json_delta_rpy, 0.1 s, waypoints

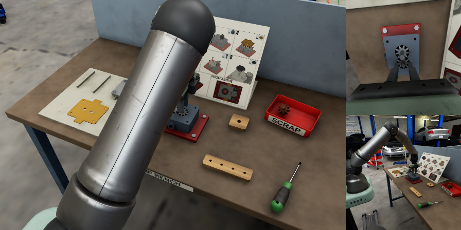R 600 62 87, 0 0 -100, 100 0 0, 26. Camera -47 -217 741, 64 31 -70, 43 -90 -1

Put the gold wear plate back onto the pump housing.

{"arm": {"position": {"x": -0.7, "y": 1.4, "z": 27.0}}}
